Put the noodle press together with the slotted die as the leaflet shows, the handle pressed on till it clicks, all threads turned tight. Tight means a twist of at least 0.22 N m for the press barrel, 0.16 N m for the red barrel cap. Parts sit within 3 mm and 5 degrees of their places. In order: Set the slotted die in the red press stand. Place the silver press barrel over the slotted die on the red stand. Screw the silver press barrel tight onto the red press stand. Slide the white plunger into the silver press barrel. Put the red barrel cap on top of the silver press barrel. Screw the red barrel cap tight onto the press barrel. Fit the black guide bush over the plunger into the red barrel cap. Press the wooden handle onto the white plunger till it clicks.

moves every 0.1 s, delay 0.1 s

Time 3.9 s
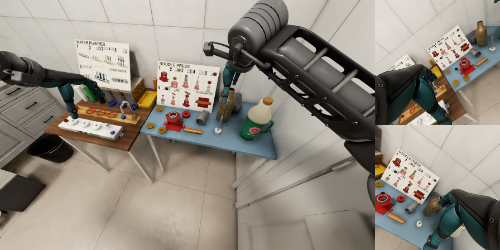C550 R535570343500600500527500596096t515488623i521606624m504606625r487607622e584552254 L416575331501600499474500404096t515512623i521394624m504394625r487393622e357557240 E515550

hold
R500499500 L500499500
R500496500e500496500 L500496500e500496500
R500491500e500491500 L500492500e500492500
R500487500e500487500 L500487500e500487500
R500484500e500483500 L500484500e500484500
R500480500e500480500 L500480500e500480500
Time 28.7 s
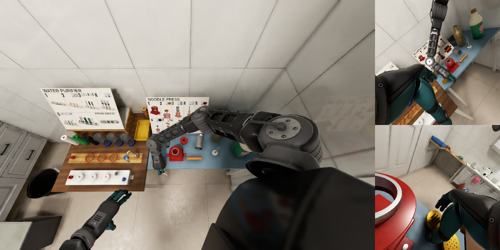C563 R459727287500600500506500400067t516506624i524587625m506588625r490540567e523624320 L437652231500600500473500404096t515512623i521394624m504394625r487393622e449615122 E440563

R501501501t499500500
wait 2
R501503501
R501504501
R501505501t498499500
hold
Rt497499501
R502504501
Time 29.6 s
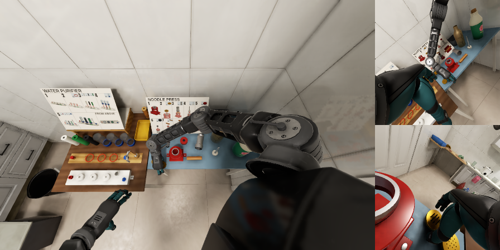C563 R459727287500600501506501400066t517507624i524587625m506588625r490540567e523624319 L437652231500600500473500404096t515512623i521394624m504394625r487393622e449615122 E440563

hold
R502502501t496499500
R503500501
R502500501
Rt497498499
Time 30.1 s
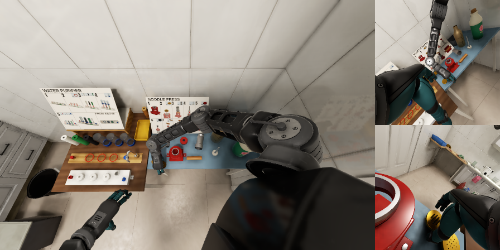C563 R460727287500600501506501400066t515507625i524587625m506588625r490540567e523624320 L437652230500600500473500404096t515512623i521394624m504394625r487393622e449615122 E440563

hold
Rt499499499
Rt501504500i500494500m500495500
Rt502506500
Rm500495500
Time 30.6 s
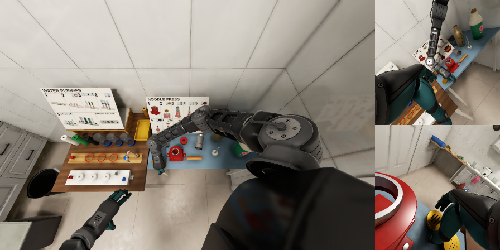C563 R460727287500600500506500400063t513507624i524584625m506585625r490540567e523624320 L437652231500600500473500404096t515512623i521394624m504394625r487393622e449615122 E440563

Rt502505500i500495500m501495500
Rt501505500i500495500m501495500
Rt501505500i500495500m500495500
Rt500505500i500495500m500495500
Rt500505500i500495500m500495500
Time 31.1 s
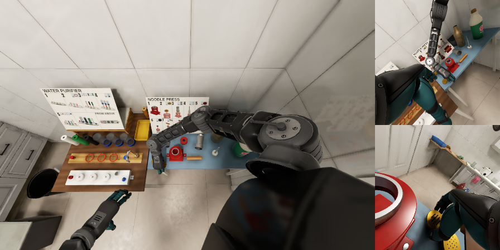C563 R460727287500600500507500400049t515513624i524577625m506578625r490540567e523624320 L437652231500600500473500404096t515512623i521394624m504394625r487393622e449615122 E440563

Rt500500501i500495500m500495500
Rt500499500i500501500m500495500
Ri500501500m500495500
Rm500498500
Rt501508500i500496500m500498499r500500499
Rt501514499i499493499m500495498r500500497
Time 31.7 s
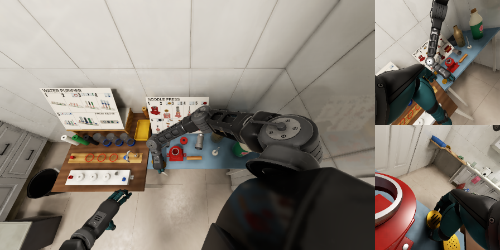C563 R460727287500600500507500400046t515513624i524575625m506572626r490540567e523624320 L437652230500600500473500404096t515512623i521394624m504394625r487393622e449615122 E440563

R500499500t501519497i499491498m500493497
R501491500500502500500t501517497m500492497r500500497
R500480500500504500500t501517497i499491498m499491497r500500497e507489519
R499465501500510500500r500500497e515481530
R500453502500517500500r500500497e524476536
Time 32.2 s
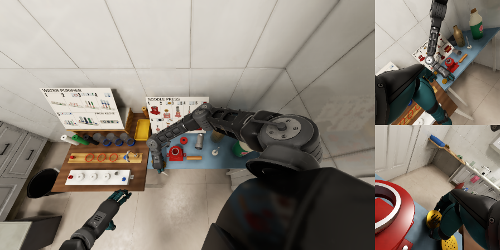C563 R460723287500600501504501400042t515515624i524573625m506571625r490540563e525622324 L437652230500600500473500404096t515512623i521394624m504394625r487393622e449615122 E440563

R506448505500524500500e534472539
R511450508499530500500r500501497e540470537
R519462513499534500500
R526476518499536499500
R532489522499537499500r500501498
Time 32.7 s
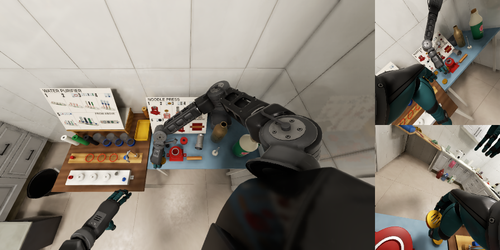C563 R464699290500600501459501409042t515515624i524573625m506571625r490541558e543608343 L437652231500600500473500404096t515512623i521394624m504394625r487393622e449615122 E440563

R533495523499537500500e554487510
R532499522499535500500e554496502
R529502520500531500500r500501499
R519506514500521500500
R510508508500511500500
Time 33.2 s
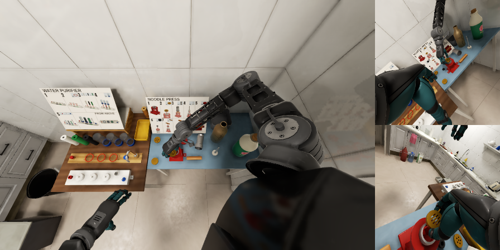C563 R481696302500600500413500451042t515515624i524573625m506571625r490542556e570602347 L437652230500600500473500404096t515512623i521394624m504394625r487393622e448615122 E440563

R503506503500505500500
R501503501
hold
hold
R498501503499497499500t500517498m500492498
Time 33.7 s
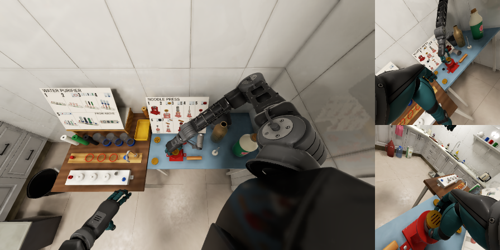C563 R483699304500600500408500461042t515515624i524573625m506571625r490543556e574603346 L437652231500600500473500404096t515512623i521394624m504394625r487393622e448615122 E440563

R497502505498496499500
R497504505
R499507502
R500509500
R500508500
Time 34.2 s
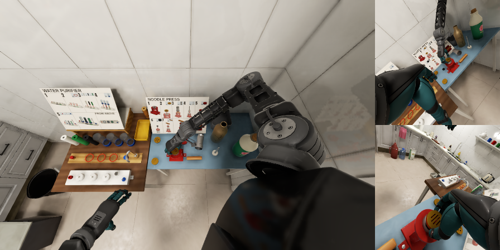C563 R482701305501600498410500457042t514515625i524573625m506571625r490543556e571602347 L437652230500600500473500404096t515512623i521394624m504394625r487393622e448615122 E440563

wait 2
R500502500
hold
Rt500513498i500494499m500494498
Rt500504500i500498500m500498500
R500501500t500499500i500501500m500501500
Rt500497500i500503500m500503500
R501499500t500496500i500505500m500505500
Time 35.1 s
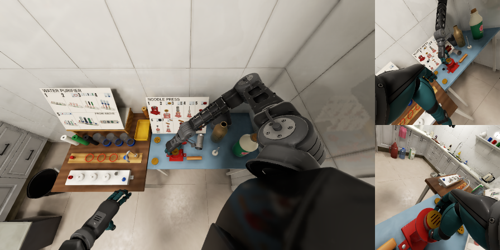C563 R482702305501600498410500457044t514514625i524573625m506571625r490543556e571603346 L437652231500600500473500404096t515512623i521394624m504394625r487393622e449615122 E440563

R501490500t501490500i500513500m500516500r500498504
R502481502t501493500i500511500m500513500r500497506
R511476509498505496500t501497500r500498508
R524476516496510492500m500502500
R537484525493515488500r500500504
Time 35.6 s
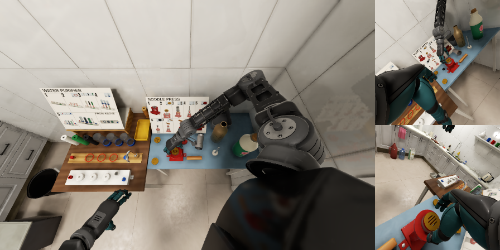C563 R484696307503600497408501460066t515506625i524586625m506587625r490540561e574599348 L437652230500600500473500404096t515512623i521394624m504394625r487393622e449615122 E440563

R546494530490519485500t500501500
R549501533489521485500
R550505534488521486500r500500501
R550508534487520487500
R549510532486520488500
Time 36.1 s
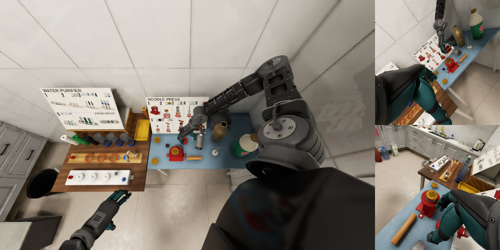C563 R508692322522594476403520490065t515507625i524586625m506587625r490540565e588585348 L437652230500600500473500404096t515512623i521394624m504394625r487393622e449615122 E440563

R541517527488517491500
R530525520491513494500
R516526510494507497500
R505521503
R500512500
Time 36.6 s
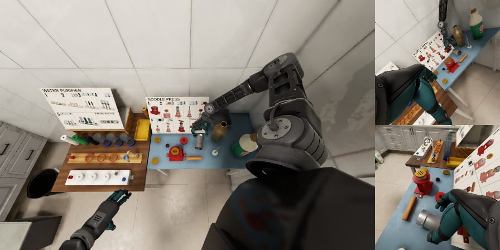C563 R527702333526584452407534510065t515507625i524586625m506587625r490540566e592583347 L437652230500600500473500404096t515512623i521394624m504394625r487393622e448615122 E440563

hold
hold
hold
R498511500
R497523501
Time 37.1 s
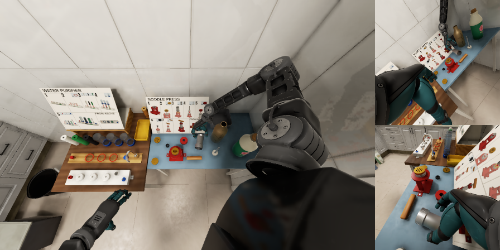C563 R527705333526584452407535510065t515507625i524586625m506587625r490540566e591586347 L437652231500600500473500404096t515512623i521394624m504394625r487393622e448615122 E440563

R497533500e484524499
R499536500
R501529501501499500500
R503520500
R502510500
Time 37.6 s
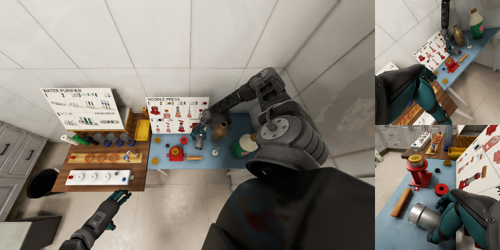C563 R526720333526584452407535510065t515507625i524586625m506587625r490540566e584597346 L437652230500600500473500404096t515512623i521394624m504394625r487393622e449615122 E440563

hold
hold
R502501499
Rt500504500i500494500m500495500
hold
Rt500504500i500494500m500495500
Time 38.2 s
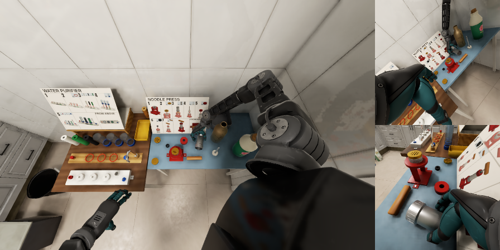C563 R526722334526584453407534510063t515507625i524585625m506585625r490540565e583599346 L437652231500600500473500404096t515512623i521394624m504394625r487393622e449615122 E440563

Rt500504500i500495500m500495500
Ri500495500m500495500
Rt500504500i500495500m500495500
Rt500499500i500495500m500495500
Ri500495500m500495500
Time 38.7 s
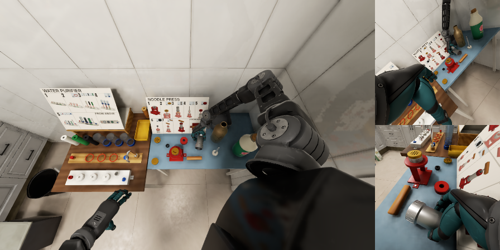C563 R527722334526584453407534510050t515512625i524576625m506577625r490540565e583599346 L437652231500600500473500404096t515512623i521394624m504394625r487393622e449615122 E440563

Ri500501500m500495500
Ri500501500m500495500
Rt500506499i499497499m500498499
Rt501517498i499491499m500493498r500501499
Rt502528495i499486497m500489496r500500497
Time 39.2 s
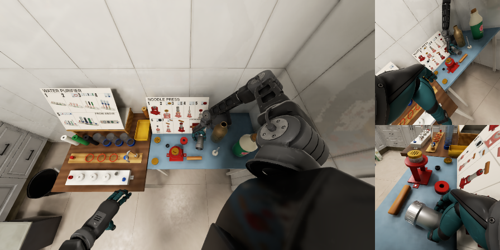C563 R527722334526584453407535510048t515511625i524575625m506572626r490540565e583599346 L437652231500600500473500404096t515512623i521394624m504394625r487393622e449615122 E440563

Rt502530494i499486497m500487495r500500497
R500499500t502531494i498484497m499485495r500500497
R500491500m499485495r500500497
R500482500501500500500
R500475501506497499500r500501497
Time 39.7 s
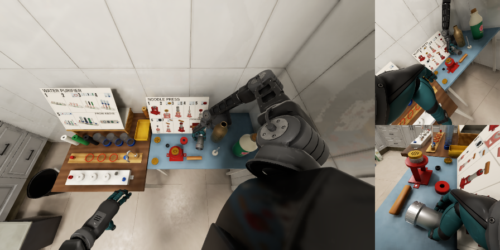C563 R527721333526584453407535510044t515513625i523572625m506571625r490540561e584598346 L437652230500600500473500404096t515512623i521394624m504394625r487393622e449615122 E440563

R499471499511493499500
R499470498513492500500
R499473497514492501500t502531493i499485496r500501498
R498476496514492501500 L500500500
R495478495514492502500
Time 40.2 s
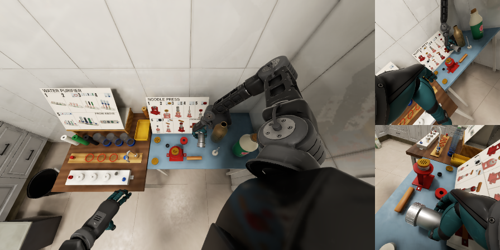C563 R527707333530591472406533506044t515513625i523572626m506571625r490542558e590585348 L437652231500600500473500404096t515512623i521394624m504394625r487393622e449615122 E440563

R495478495514492502500r500501499
R495478495514491501500
R491478491517489502500
R484478486521488504500
R480478481523487505500
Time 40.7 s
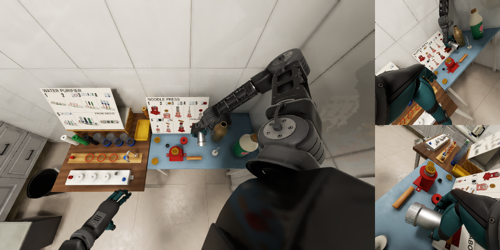C563 R524696331529596503404529499043t515513625i524572626m506571625r490543556e594578347 L437652231500600500473500404096t515512623i521394624m504394625r487393622e448615122 E440563

R472476476527484507500
R465475471531481509500e477527504
R460477467533480511500
R457478466533480513500
R458482465532480515500
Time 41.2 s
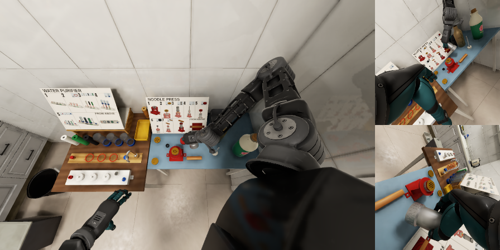C563 R508683320507583555404520482043t515513625i524572626m506571625r490543556e586589348 L437652231500600500473500404096t515512623i521394624m504394625r487393622e448615122 E440563

R459485466531480516500
R463495471528482515500e465541486
R469505476523485513500
R481514486513491508500
R494518494505497503500
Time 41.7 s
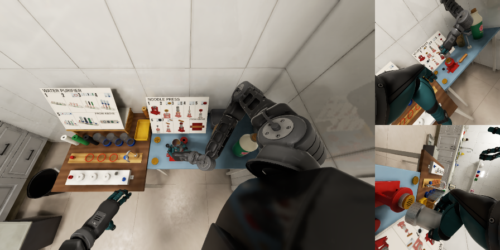C563 R486677305466541584409510459043t515513625i524572626m506571625r490543556e568612342 L437652231500600500473500404096t515512623i521394624m504394625r487393622e448615122 E440563

R500513500501499501500
hold
Rt503531493m500486496
hold
hold
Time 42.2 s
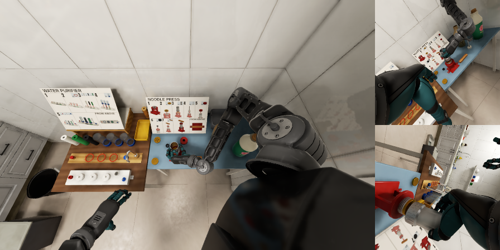C563 R484682303462536585411509456043t515513625i524572626m506571625r490543556e566616340 L437652231500600500473500404096t515512623i521394624m504394625r487393622e448615122 E440563

R498500499497500499500
R496501498494500499500
R496504499495500499500
R499507500
R500508500
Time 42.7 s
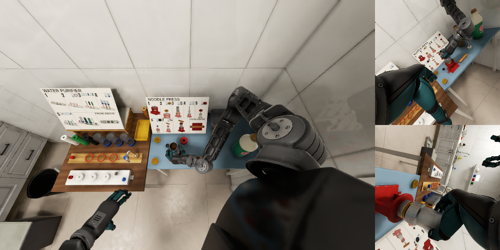C563 R483683303462542583411507456043t515513625i524572626m507571626r490543556e566615340 L437652231500600500473500404096t515512623i521394624m504394625r487393622e449615122 E440563

R500508500
R500509501
R501510501t506531493
R500506500
R500504499500501500500
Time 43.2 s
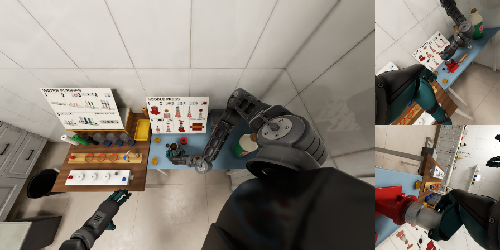C563 R483687303462542583411507456044t516513624i524572625m507571625r490543556e565617339 L437652230500600500473500404096t515512623i521394624m504394625r487393622e449615122 E440563

R499502499500506500500
R498502499500511500500
R497502498500516500500e485516487
R497501498500519499500
R496501499500520499500
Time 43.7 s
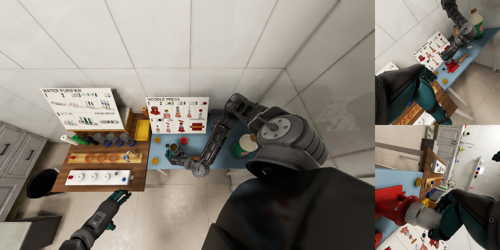C563 R483688303474542587405507469043t515513624i524572625m507571626r490543556e561622335 L437652231500600500473500404096t515512623i521394624m504394625r487393622e448615122 E440563

R496501499499520500500
R496501499500519500500
R496501499500518500500
R496501499500515500500
R497501498499512500500
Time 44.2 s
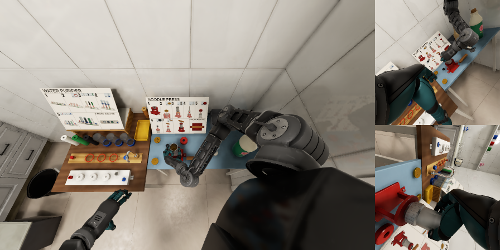C563 R482688303505542591400507503043t515513624i524571625m507570626r490543556e554631325 L437652231500600500473500404096t515512623i521394624m504394625r487393622e449615122 E440563

R498501498499507500500
hold
hold
R499501498500500500500t502518498i499492498m499493498
Rt500502500i500499500m500499500
Rt500498500i500502500m500502500
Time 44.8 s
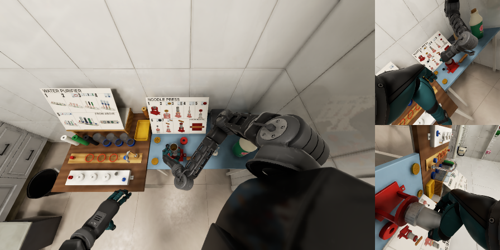C563 R482688303516542589401507514044t515512624i524571625m506570626r490543556e552634322 L437652231500600500473500404096t515512623i521394624m504394625r487393622e449615122 E440563

R500501498t501497500i500504500m501504500
Rt501494500i500511500m500513500r500499502
Rt501488499i500517500m500519499r500499505
Rt500494500i500513500m500514500r500497506
Rt500499500r500498506
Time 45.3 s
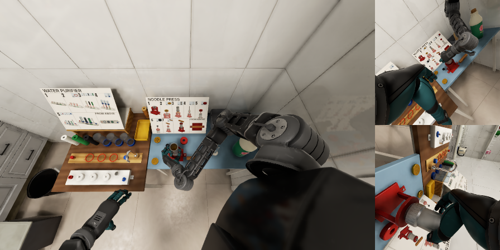C563 R481689303516542589401507514064t515504625i524582626m507583626r490542558e552634321 L437652231500600500473500404096t515512623i521394624m504394625r487393622e449615122 E440563

Rm500501500r500499505
hold
Rt500501500r500500502
Rt500501500e509506494
Re518510488
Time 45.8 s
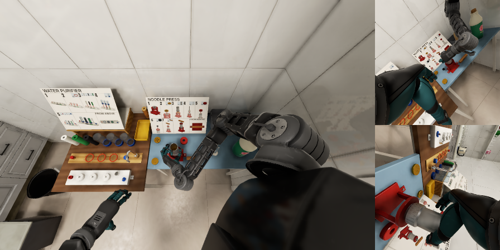C563 R482689303516542589401507514071t515503624i524589625m507589625r490540565e552634321 L437652231500600500473500404096t515512623i521394624m504394625r487393622e449615122 E440563

Re522512485
Re521511484
Re521511482
R500500500499498500500e521506487
R502499501494491501500e522495505
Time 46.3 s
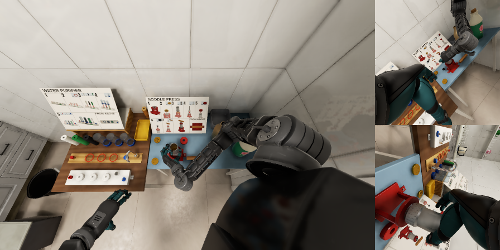C563 R481688303516542589401507514071t515504624i524589625m507589625r490540566e562639314 L437652231500600500473500404096t515512623i521394624m504394625r487393622e448615122 E440563

R503497504488482501500
R505495506481472500500
R506494507475466497500
R506494506473463493500
R504494505474463491500
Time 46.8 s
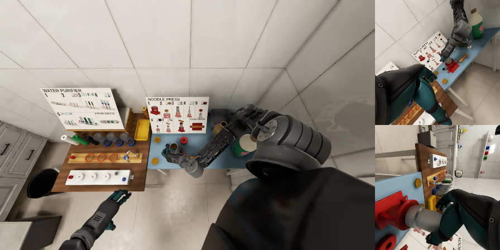C563 R482688304486564576403507475071t515504624i524589625m507590625r490540566e578625329 L437652231500600500473500404096t515512623i521394624m504394625r487393622e449615122 E440563

R502494504480471492500
R501495504486480493500
R500498502490485493500
R500498503492486493500
R501498503492486493500
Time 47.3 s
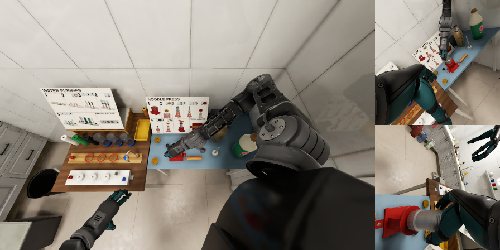C563 R483686304469586540427505432071t515504624i524589625m507590625r490540566e582601345 L437652230500600500473500404096t515512623i521394624m504394625r487393622e449615122 E440563

R501498503492486493500
R500499503493486493500
R499499502494486492500e478482510
R499498502494486492500
R499498502495486492500
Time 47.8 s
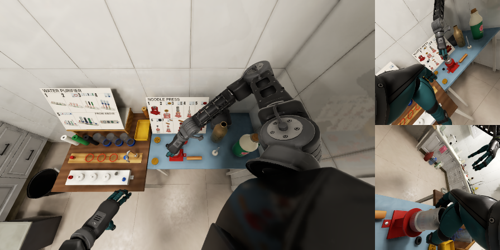C563 R483686305473594522447504415071t515504624i524589625m507590625r490540566e574591351 L437652231500600500473500404096t515512623i521394624m504394625r487393622e449615122 E440563

R500499501495486492500
R500498500495485492500e490507499
R499498501495477489500
R500498501495464485500
R497496501497453485500
